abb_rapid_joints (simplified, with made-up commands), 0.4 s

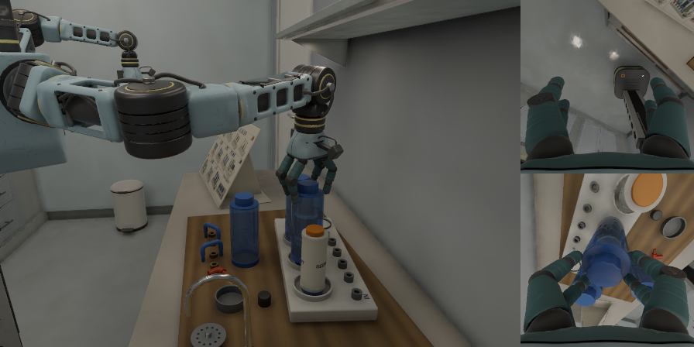R joints 65 79 -58 82 89 -92 -167, 465 -502 213, 7 8 -99, -98 20 -6, 64, tips 19 -41 130, 19 40 131, -19 32 130, -19 -29 129. L joints -23 130 27 103 -55 81 -63, 447 320 325, 0 0 -100, 0 -100 0, 112, tips 19 66 131, 19 -66 131, -19 -66 131, -19 66 131. Torso joints 749. Base. Camera -50 -930 470, 63 71 -32, 74 -67 0
T_ROB_R: MoveAbsJ [64.9,78.9,-57.8,81.9,89.1,-92.4,-166.8], v10, fine, tool0;
T_ROB_R: g_MoveTo 64.1;
T_ROB_R: Set_thumb [19.2,-40.7,130.5];
T_ROB_R: Set_index [18.6,39.6,131.0];
T_ROB_R: Set_middle [-18.6,32.0,130.3];
T_ROB_R: Set_ring [-18.6,-29.3,129.1];
T_ROB_L: MoveAbsJ [-23.3,130.0,27.0,102.7,-54.8,80.7,-62.6], v10, fine, tool0;
T_ROB_L: g_MoveTo 111.7;
T_ROB_L: Set_thumb [18.6,66.1,131.0];
T_ROB_L: Set_index [18.6,-66.1,131.0];
T_ROB_L: Set_middle [-18.6,-66.1,131.0];
T_ROB_L: Set_ring [-18.6,66.1,131.0];
Set_torso [749.5];
Set_base [0.0,0.0,0.0];

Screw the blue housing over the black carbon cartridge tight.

T_ROB_R: MoveAbsJ [64.6,78.7,-58.1,82.0,88.8,-92.3,-166.6], v20, fine, tool0;
T_ROB_R: g_MoveTo 76.2;
T_ROB_R: Set_thumb [18.6,-48.6,131.5];
T_ROB_R: Set_index [18.6,43.5,131.1];
T_ROB_R: Set_middle [-18.6,43.8,130.4];
T_ROB_R: Set_ring [-18.6,-52.2,130.9];
T_ROB_L: MoveAbsJ [-22.9,129.8,26.9,102.9,-54.8,80.8,-62.6], v10, fine, tool0;
